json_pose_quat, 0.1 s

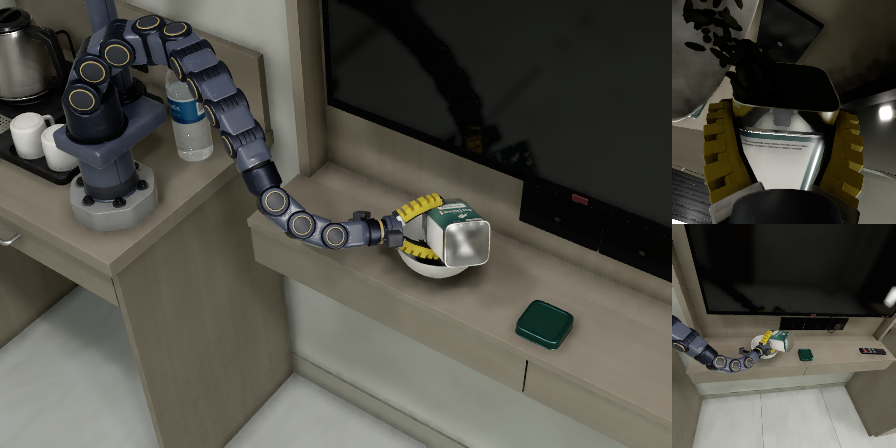R 625 146 134, 66 74 -12, -19 32 93, 64. Camera 1220 -882 1226, -45 58 -67, 81 58 -4
{"arm": {"position": [0.625, 0.146, 0.134], "rotation": [0.343, 0.134, 0.736, 0.568], "gripper": 0.064}}

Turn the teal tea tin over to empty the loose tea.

{"arm": {"position": [0.622, 0.150, 0.134], "rotation": [0.372, 0.095, 0.743, 0.549], "gripper": 0.054}}
